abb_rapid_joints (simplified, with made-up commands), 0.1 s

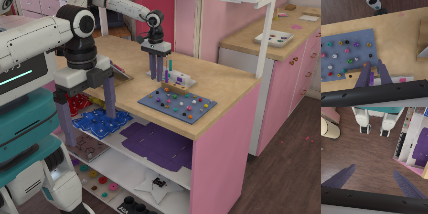R joints 113 7 -87 92 -67 94 -93, 371 37 235, 0 0 -100, 0 100 0, 128. L joints 61 126 -80 108 -78 72 -114, 171 614 78, 0 1 -100, -100 9 0, 24. Torso joints 378. Base. Camera 853 -380 665, -47 71 -52, 84 55 -1
T_ROB_R: MoveAbsJ [112.8,7.2,-87.2,92.5,-67.0,94.4,-93.2], v10, fine, tool0;
T_ROB_R: g_MoveTo 128.0;
T_ROB_L: MoveAbsJ [61.2,126.2,-80.2,108.2,-78.4,71.8,-113.7], v10, fine, tool0;
T_ROB_L: g_MoveTo 24.1;
Set_torso [377.6];
Set_base [0.0,0.0,0.0];

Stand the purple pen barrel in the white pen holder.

T_ROB_R: MoveAbsJ [112.8,7.2,-87.2,92.6,-67.0,94.4,-93.2], v10, fine, tool0;
T_ROB_L: MoveAbsJ [60.4,124.1,-78.4,108.8,-78.6,72.4,-110.4], v150, fine, tool0;
